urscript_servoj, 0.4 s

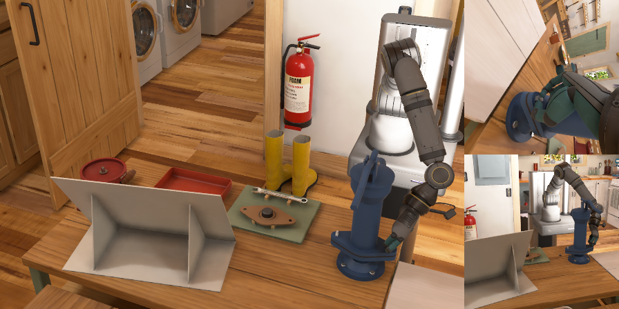R joints -1 35 29 110 94 -53 -87, 509 89 76, -3 -37 -93, 98 -20 5, 3, tips 14 27 90, 16 48 90, 5 37 54. Torso joints 565. Base. Camera 1649 198 1035, -77 -36 -53, -41 91 -2
servoj([-0.0110, 0.6162, 0.5056, 1.9129, 1.6390, -0.9176, -1.5130])
rq_move(246)
set_thumb([0.014, 0.027, 0.090])
set_index([0.016, 0.048, 0.090])
set_middle([0.005, 0.037, 0.054])
set_torso([0.565])
set_base([0.000, 0.000, 0.0000])

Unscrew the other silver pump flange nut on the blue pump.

servoj([0.1259, 0.4759, 0.4724, 2.1597, 0.9224, -0.4601, -1.6737])
rq_move(255)
set_thumb([0.016, 0.035, 0.087])
set_index([0.017, 0.043, 0.088])
set_middle([0.005, 0.037, 0.053])
set_base([0.000, 0.000, -0.0003])
